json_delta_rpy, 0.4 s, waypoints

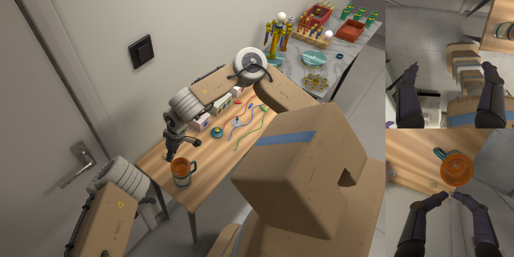R 453 -87 186, 18 5 -98, -26 97 0, 11, tips 0 -13 146, 0 15 146. L 366 185 277, 0 0 -100, 0 -100 0, 126, tips 0 75 146, 0 -74 147. Base. Camera 80 269 985, 37 -49 -79, -83 -56 -5

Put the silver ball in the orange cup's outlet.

{"right": {"position": {"x": -36.0, "y": 5.7, "z": -6.3}, "rotation": {"roll": 0.1, "pitch": 0.6, "yaw": 0.0}, "grip": 0.00, "thumb": {"thumb_x": 0.0, "thumb_y": 10.1, "thumb_z": -4.6}, "index": {"index_x": 0.0, "index_y": -15.6, "index_z": -6.6}}, "left": {"position": {"x": 0.2, "y": 0.0, "z": 0.2}, "rotation": {"roll": 0.1, "pitch": -0.1, "yaw": 0.0}}, "base": {"forward": 0.1, "left": 0.1, "turn_left": 0.0}}
